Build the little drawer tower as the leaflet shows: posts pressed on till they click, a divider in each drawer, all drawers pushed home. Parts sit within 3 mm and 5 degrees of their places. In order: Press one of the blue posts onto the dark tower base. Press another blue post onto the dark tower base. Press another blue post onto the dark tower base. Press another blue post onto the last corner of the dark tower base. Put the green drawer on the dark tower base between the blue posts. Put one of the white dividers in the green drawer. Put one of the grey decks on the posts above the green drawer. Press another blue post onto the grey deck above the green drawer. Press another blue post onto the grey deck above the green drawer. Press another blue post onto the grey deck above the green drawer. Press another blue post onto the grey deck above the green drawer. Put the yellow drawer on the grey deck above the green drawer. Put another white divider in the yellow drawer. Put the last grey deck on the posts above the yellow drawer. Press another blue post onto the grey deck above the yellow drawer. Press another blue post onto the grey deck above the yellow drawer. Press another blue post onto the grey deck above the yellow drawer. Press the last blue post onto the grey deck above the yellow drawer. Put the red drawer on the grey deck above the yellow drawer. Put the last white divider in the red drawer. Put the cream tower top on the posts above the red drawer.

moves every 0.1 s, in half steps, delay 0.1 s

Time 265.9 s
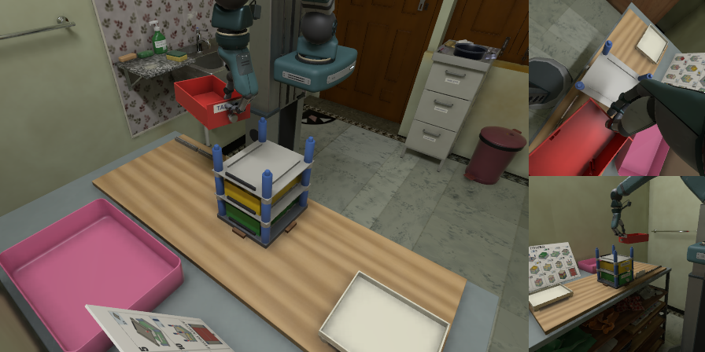C539 R484579416457580541555560441004t515535624i524554625m506554626e525494485

R529494511500464500500
R529496511500464500500
R531496511500464500500
R529496511500464500500
R529498511500464500500
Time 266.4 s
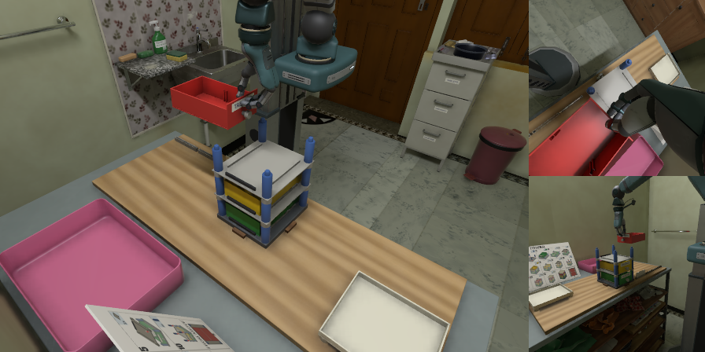C539 R492578419445580525571560463004t516535624i524554625m506554626e530490491

R530498513500464500500
R530500513500466500500
R529498511500466500500
R528500512500464500500
R528500512500464500500
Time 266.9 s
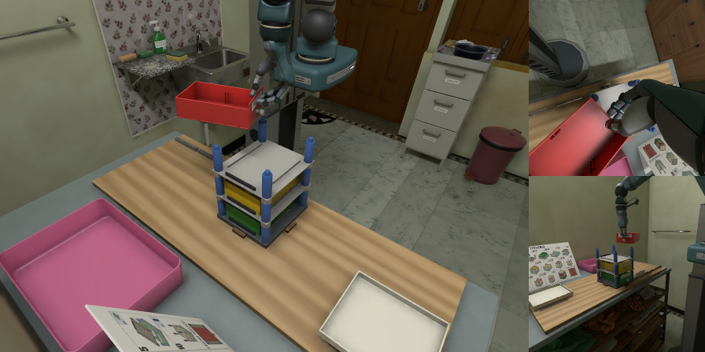C539 R499577421439579505579561489004t515535624i524554625m506554626e535486497

R528500512500464500500
R529498511500464500500
R529498511500464502500
R528500512500464502500
R526500512500464502500
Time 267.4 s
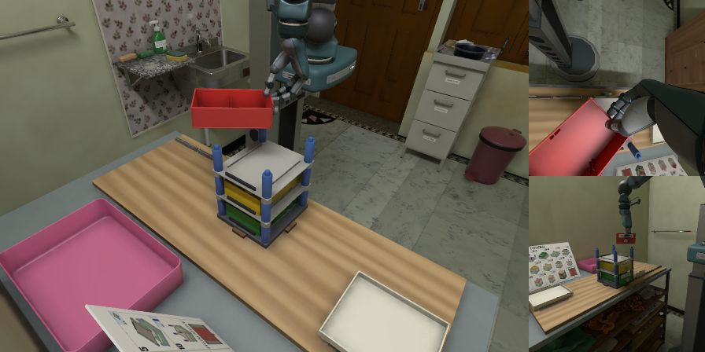C539 R507577423441579483577561516004t516535624i524554625m506553626e538484502

R525500510500468502500
R516498506500480500500
R505500503
hold
hold
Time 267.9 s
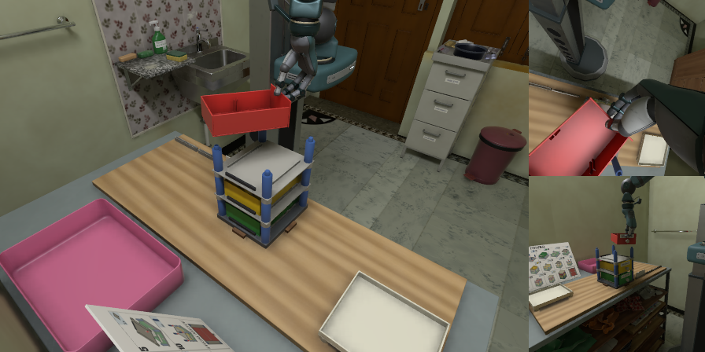C539 R512577425446578470571562534004t516535624i524554625m506553626e540482506

R512498505500486500500
R523500511500470502500
R528500512499464502500
R527500510499464502500
R525500510500464502500
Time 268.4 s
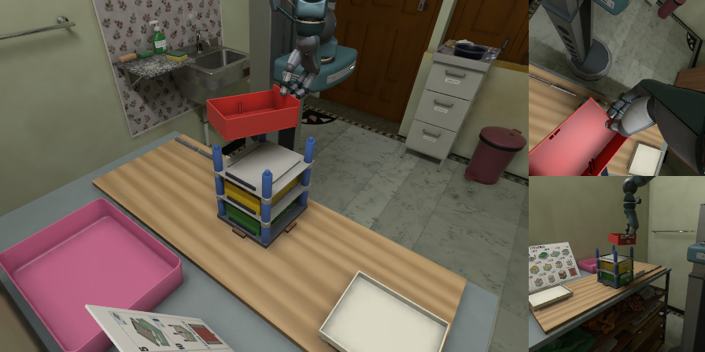C539 R517578426451578461564562546004t516535624i524554625m506553625e542481509

R523500511500466502500
R516504508499476502500
R509508504500486500500t499508498
R504506501
hold
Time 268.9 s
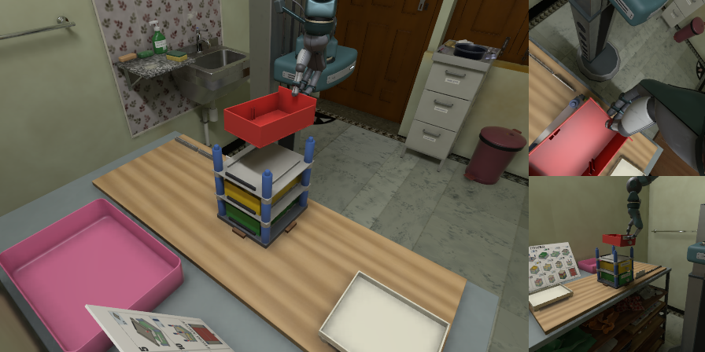C539 R522579428462578450549563560004t516535624i524554625m506553625e543481513

hold
R500500500498500500500
R500500500
hold
hold
